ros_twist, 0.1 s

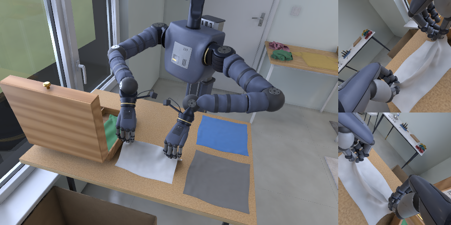R 596 179 912, 1 1 -100, 67 74 2, 0, tips 15 35 123, 21 46 124, 4 45 124, -13 47 122, -28 49 109. L 509 326 890, 1 0 -100, -97 -24 -1, 0, tips 16 -44 123, 22 -57 125, 4 -54 124, -13 -51 122, -27 -52 109. Base. Camera 1035 744 1569, -62 -53 -58, -70 71 9

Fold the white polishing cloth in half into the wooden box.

right_twist: {linear: {x: -0.006, y: -0.005, z: 0.030}, angular: {x: 0.00, y: 0.00, z: 0.00}}
right_gripper: {position: 0.000}
right_thumb: {thumb_x: 0.000, thumb_y: 0.000, thumb_z: 0.000}
right_index: {index_x: 0.000, index_y: 0.000, index_z: 0.000}
right_middle: {middle_x: 0.000, middle_y: 0.000, middle_z: 0.000}
right_ring: {ring_x: 0.000, ring_y: 0.000, ring_z: 0.000}
right_little: {little_x: 0.000, little_y: 0.000, little_z: 0.000}
left_twist: {linear: {x: 0.007, y: 0.004, z: 0.064}, angular: {x: -0.04, y: 0.02, z: -0.04}}
left_gripper: {position: 0.000}
left_thumb: {thumb_x: 0.000, thumb_y: 0.000, thumb_z: 0.000}
left_index: {index_x: 0.000, index_y: 0.000, index_z: 0.000}
left_middle: {middle_x: 0.000, middle_y: 0.000, middle_z: 0.000}
left_ring: {ring_x: 0.000, ring_y: 0.000, ring_z: 0.000}
left_little: {little_x: 0.000, little_y: 0.000, little_z: 0.000}
cmd_vel: {linear: {x: 0.000, y: 0.000}, angular: {z: 0.00}}
